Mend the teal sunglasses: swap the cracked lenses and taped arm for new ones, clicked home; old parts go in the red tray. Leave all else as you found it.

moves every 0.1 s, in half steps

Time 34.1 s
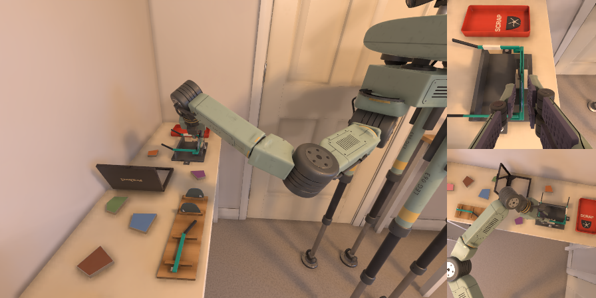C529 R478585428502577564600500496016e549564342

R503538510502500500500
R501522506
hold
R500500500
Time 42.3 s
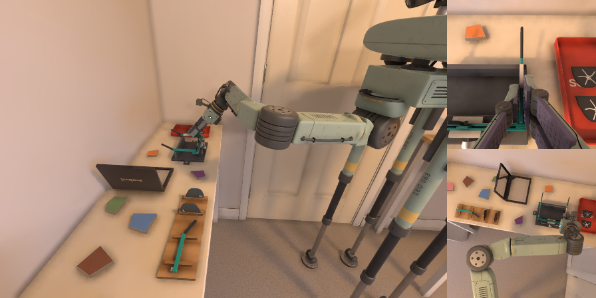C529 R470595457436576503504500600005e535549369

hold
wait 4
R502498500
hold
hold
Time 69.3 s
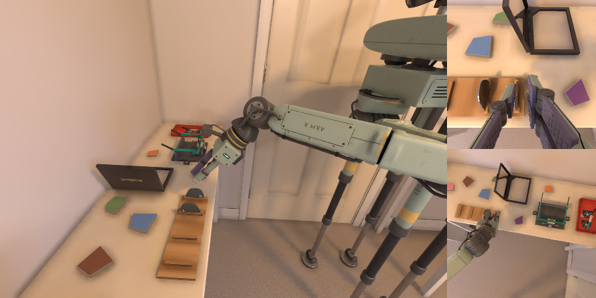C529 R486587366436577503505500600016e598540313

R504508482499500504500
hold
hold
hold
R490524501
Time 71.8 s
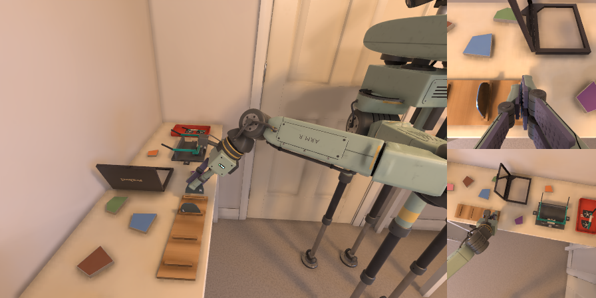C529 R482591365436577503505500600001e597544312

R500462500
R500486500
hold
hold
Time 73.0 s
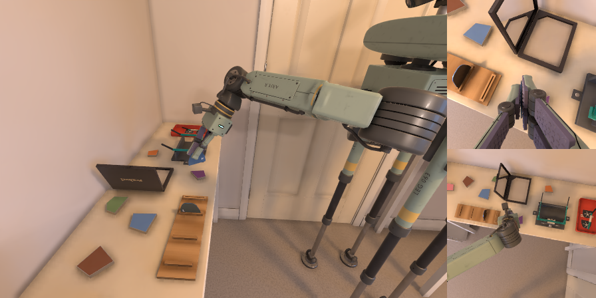C529 R481579387451585483464497593001e571528329

R497502566501464492500
R497500566499466494500
R497500566499466494500
R497500566499464494500
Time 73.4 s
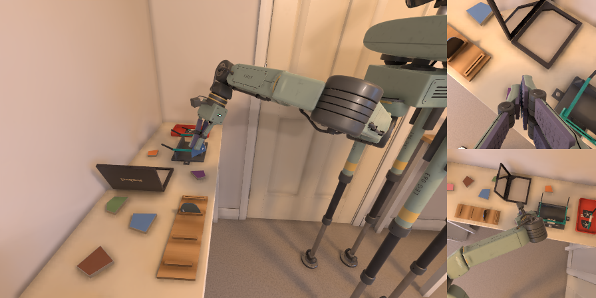C529 R481579401461588472441500580001e555526344

R497500566499464496500
R496500568499466496500
R497500566496466497500
R497500566494464497500e458494595
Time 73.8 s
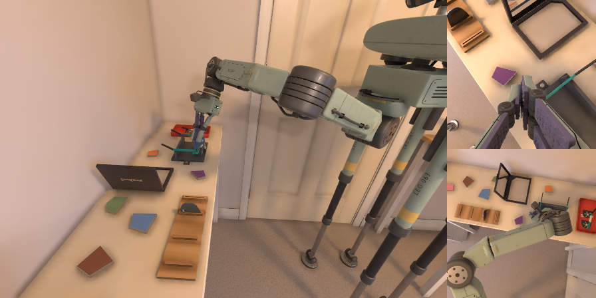C529 R480579415473588461422503562001e544525362

R499500566494464499500e464494598
R496500568494464499500
R497500566492466499500
R497500566492466501500
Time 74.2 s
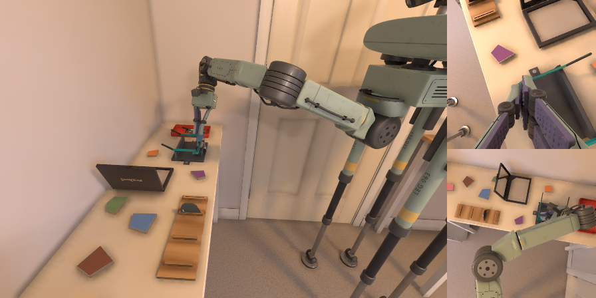C529 R479579430487586452408507539001e537525384

R496500568492466503500
R497504564490468503500e491514610
R497508564488466500500e503508624
R498508560490470503500e513500623
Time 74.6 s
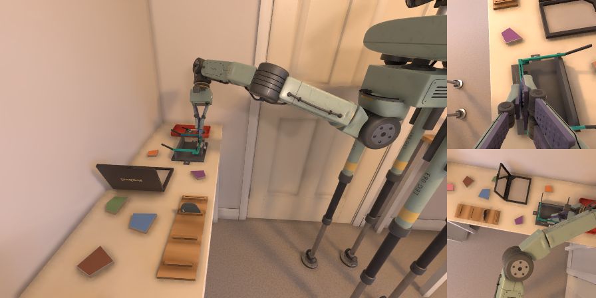C529 R479580444500582443401509513001e535529408

R498502540494482503500e513498579
Re506498529
hold
hold
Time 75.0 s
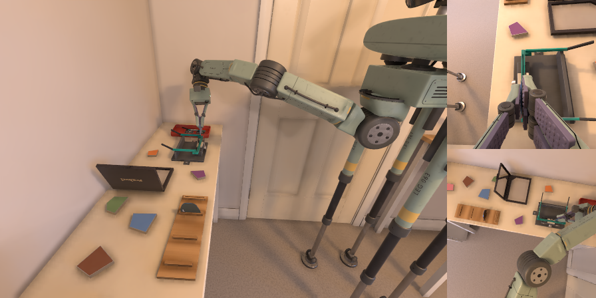C529 R478580449504581441400508505001e537528418

R500522500
R500542498500498500500
R500540498
R500526500
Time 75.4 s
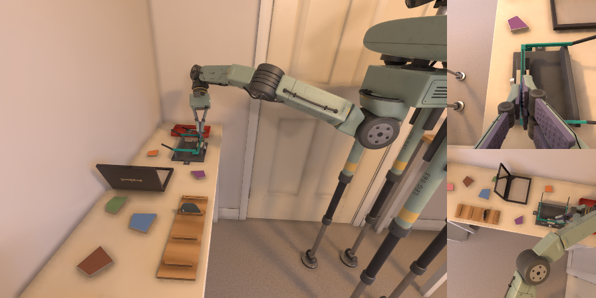C529 R478587449504580441400508504001e536531417

R500512500
R500510500
R496506499
R494504499
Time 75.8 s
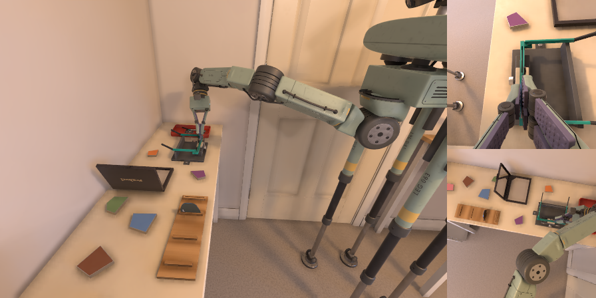C529 R478589449504580441400508504001e535532418

R499504496501500504500
R505502495499502510500
R505504497492502511500
R504504503488500510500
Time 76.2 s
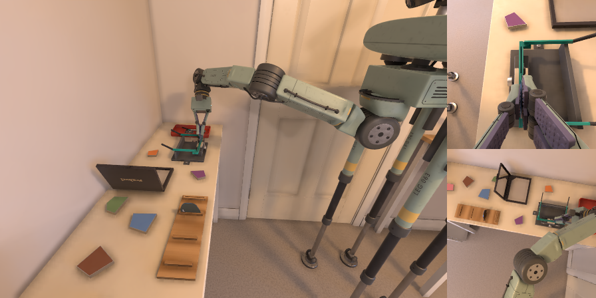C529 R479589448500580440400504505001e535530416

R502504502489498507500
R502504500
hold
hold
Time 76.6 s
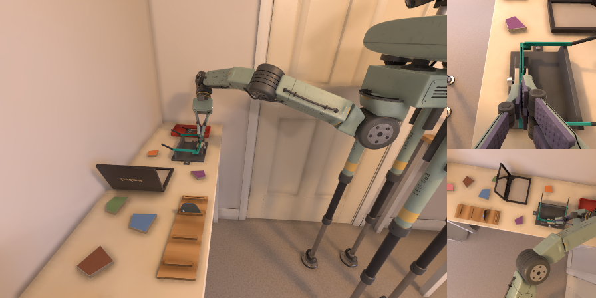C529 R479590449497577436400500504001e536531417

R500500500
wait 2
R500504498
R501510496
R501514496
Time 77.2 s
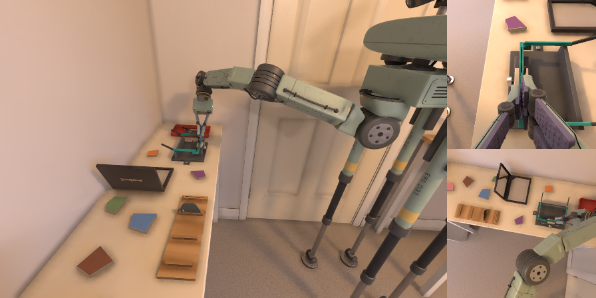C529 R479590449497577436400500504001e536531417

R501518494
R501520492
R499522492
R499524492
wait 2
R501512496
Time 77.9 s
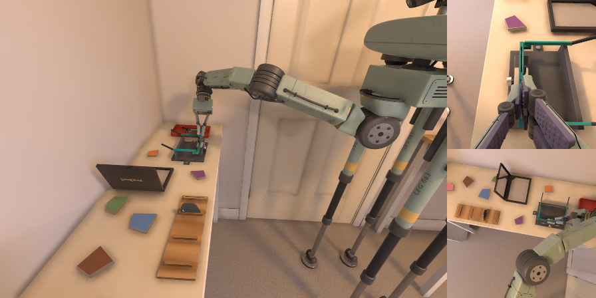C529 R479590449497577436400499504001e536531417

R500502498
R500498498
R500498498
R500496498
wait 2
R500496500500500500511
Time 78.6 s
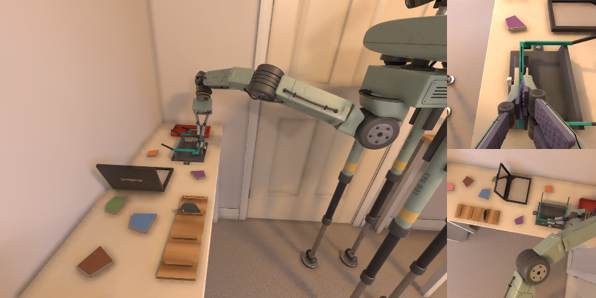C529 R479590449497577436400500504001e536531417

hold
hold
hold
hold
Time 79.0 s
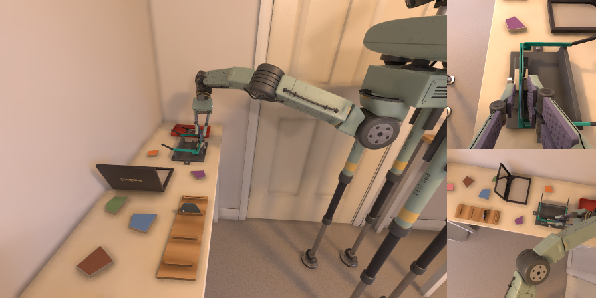C529 R479590449497577436400500504017e536531417

hold
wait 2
R502472488502506498500
R502444472505514497500
R500438454507522495500
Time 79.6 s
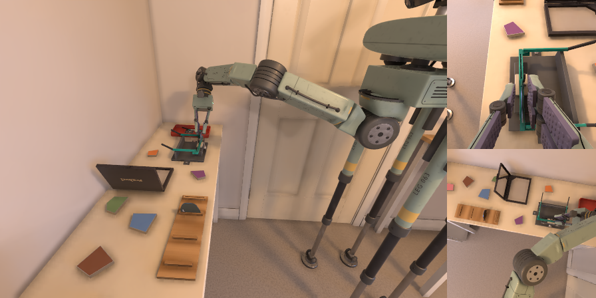C529 R479584446495578437400501509017e537526413

R502456440509526493500
R502478430511530491500
R501488417511534491500e518464383
R504496416511536491500e518490373
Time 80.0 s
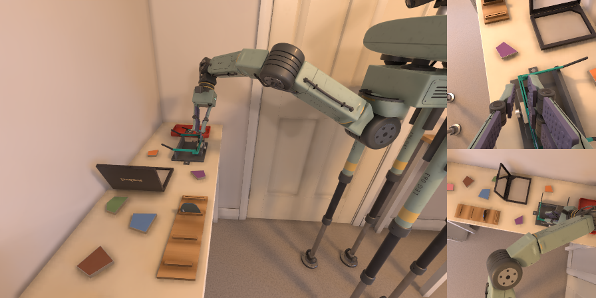C529 R479578431486582445405504531017e540516392

R504498416509536493500e518510373
R502500413509536495500e526516374
R502500413509536495500e533520381
R504502416507536495500e538528386
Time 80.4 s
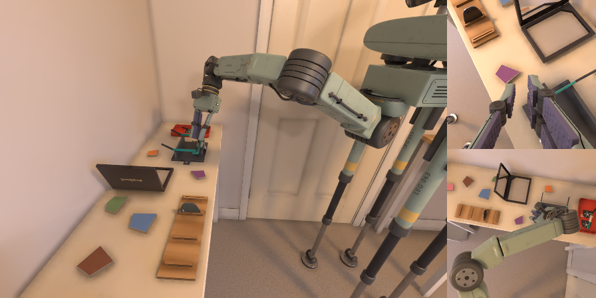C529 R480577413475587457418505557017e546518365

R502502415505538497500e542540391
R502500413504538499500e553534396
R502500413504538499500e564522404
R504500414504536501500e569518413
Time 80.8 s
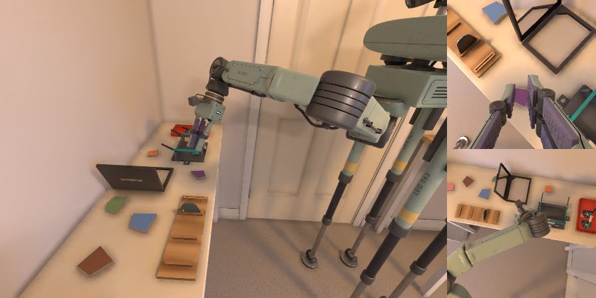C529 R481577395466588468437503577017e557525343

R502502413504538501500
R502502415502538502500
R504502416501538504500
R503504418501538504500
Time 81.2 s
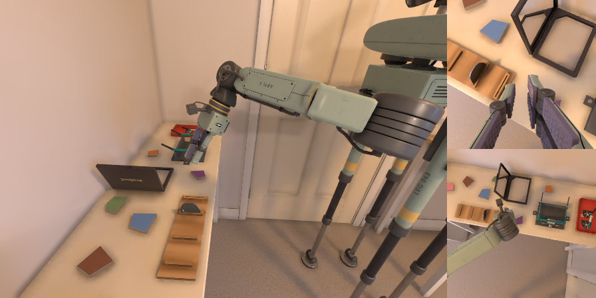C529 R482578376457588481461501592017e574531326

R503510420501536504500
R503522422499536506500
R503532424499538508500
R502540426499538510500
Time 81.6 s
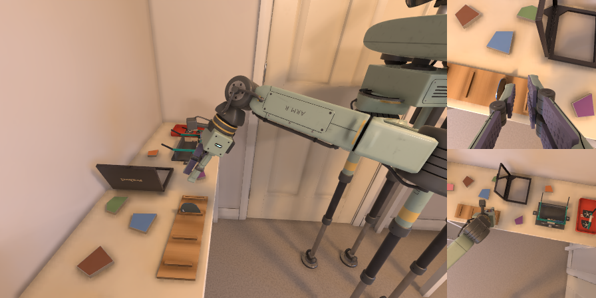C529 R482582359449586494488499599017e589541315

R501542434499536510500
R502528460499522506500
R502510486
R500500500
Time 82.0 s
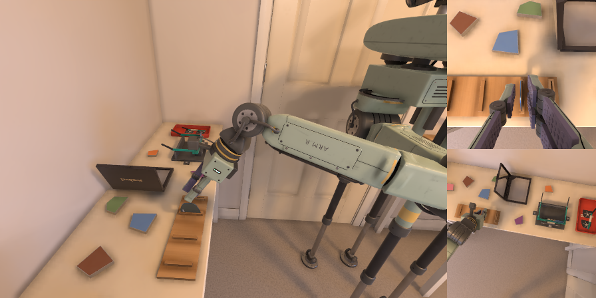C529 R483588350445584503505499600017e598550311

R500500500498500500500
R498504500
R494524501
R490546503
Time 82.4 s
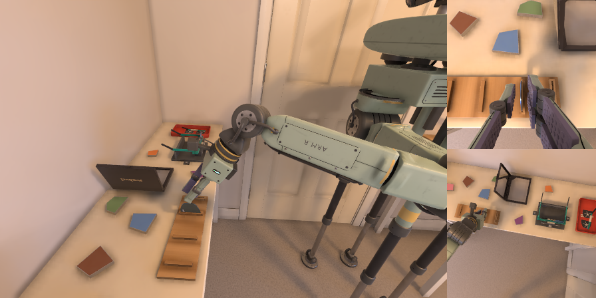C529 R482588350445584502505500600017e597550311

R488552502
R490544503
R496522501
R500508500
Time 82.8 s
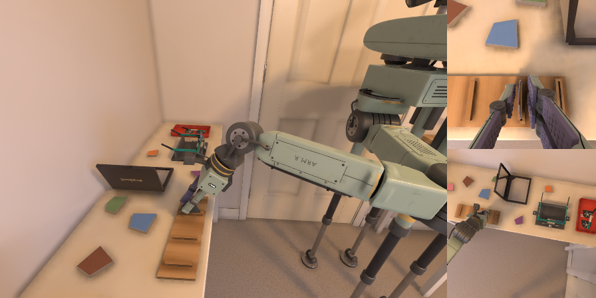C529 R480598350445584502505500600017e596555312

hold
R500500500500500500483
hold
hold
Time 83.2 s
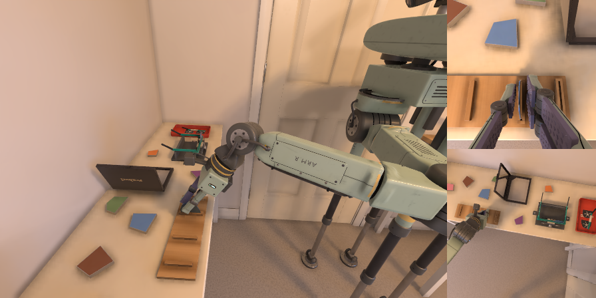C529 R480598350445584502505500600012e596555312

hold
hold
hold
hold
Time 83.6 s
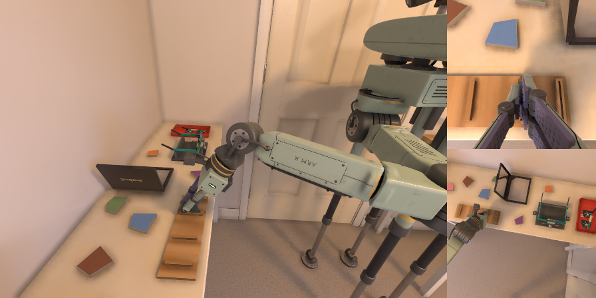C529 R480598350445584502505500600001e596555312

hold
hold
hold
R500480500
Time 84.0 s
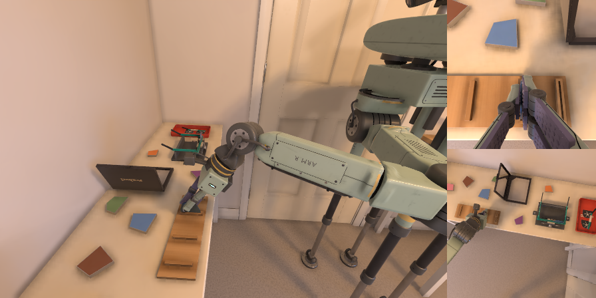C529 R480598350445584502505500600001e596555312

R500460500
R500446500
R500442500
R500460500
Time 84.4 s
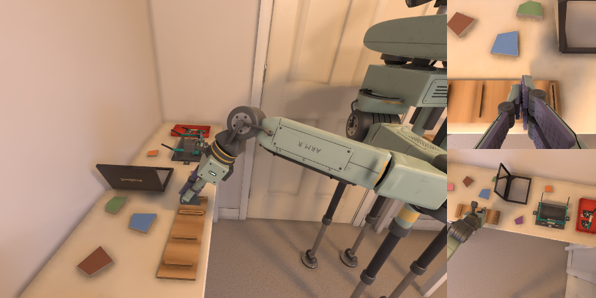C529 R480588350445584502505500600001e595549312

hold
hold
hold
R499490522501486496500
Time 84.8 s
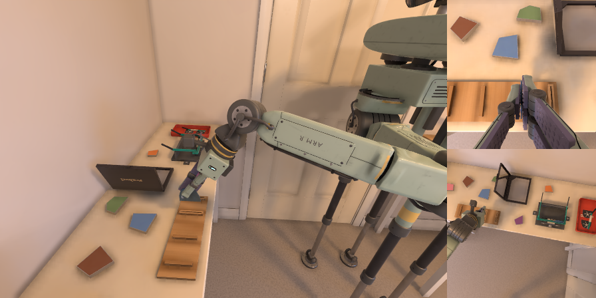C529 R480586350445584502505500600001e595548312

R498478546501472490500
R498476560502466488500
R498480558501466490500
R498486558501466492500
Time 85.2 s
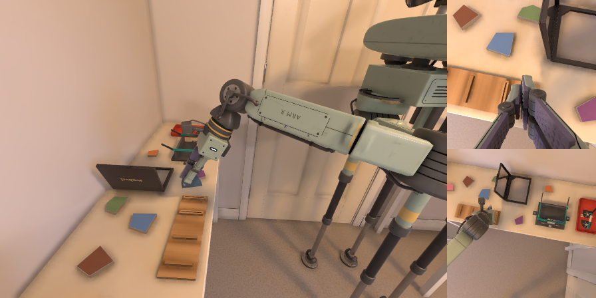C529 R480582361452587492482499598001e585539318

R498490560499464492500
R499496563499464492500
R499498563499464492500
R497500562499464494500
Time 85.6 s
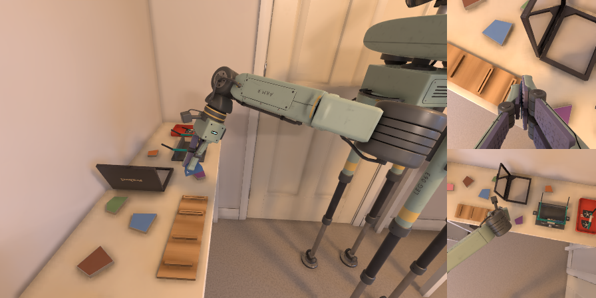C529 R479581373460590481460501592001e571531327

R497500562497464495500
R497500562496466497500
R499500563496466497500
R500500561496466497500
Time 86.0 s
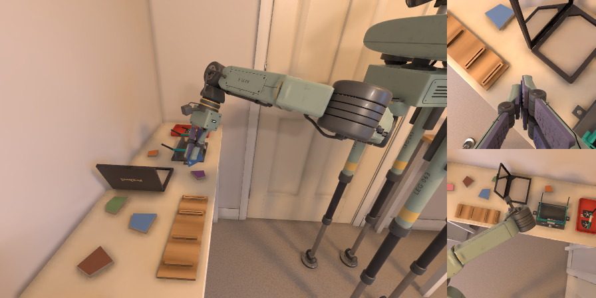C529 R479581388470590468435505576001e558527341

R498500560494466499500
R497500564494464499500
R497500564492464501500
R499500563492466501500
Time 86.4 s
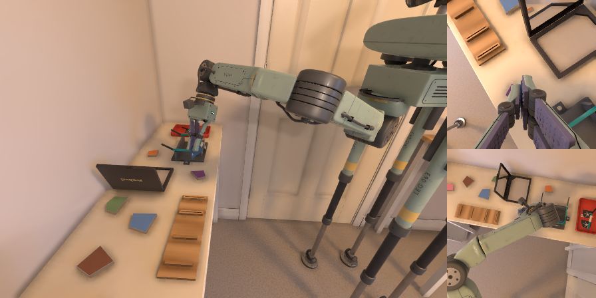C529 R478581401481589458417509556001e547525357

R499500563492466503500
R498500560492466503500
R497500564490466503500
R499502564489466505500
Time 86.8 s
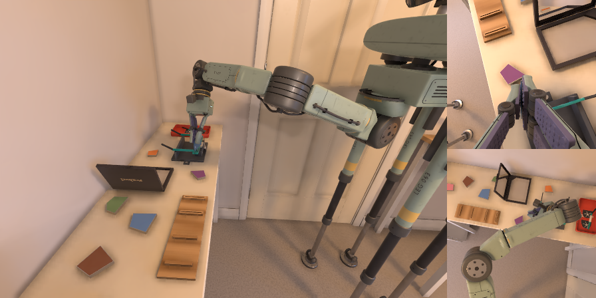C529 R478581415492585448406510532001e538527375

R499500564487466504500e480502598
R499500563487468506500e486498601
R498498558489470507500e492496598
R497500534494482503500e500496561
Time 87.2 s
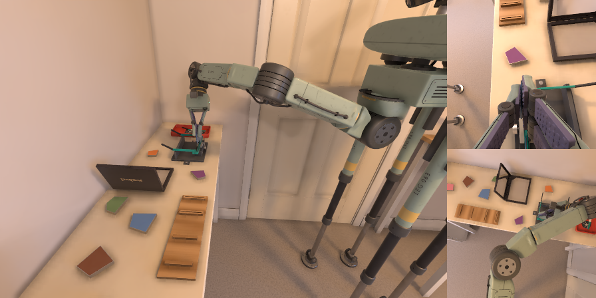C529 R478581428502580440401509507001e535527396

R498498512498494502500
hold
hold
R500522500
